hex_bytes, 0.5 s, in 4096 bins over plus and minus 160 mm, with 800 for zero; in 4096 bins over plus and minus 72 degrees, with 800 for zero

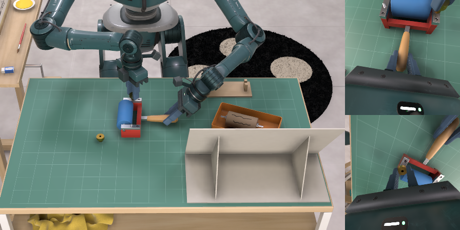R -111 1272 1436, 0 100 -1, 62 0 -78, 21. L 4 1325 1373, -68 72 -14, 0 18 98, 25. Base. Camera 1344, 1 69 72, 100 -2 0

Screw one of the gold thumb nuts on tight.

8018008007FD7F1BD1FF9800800800800800800FF2800800800
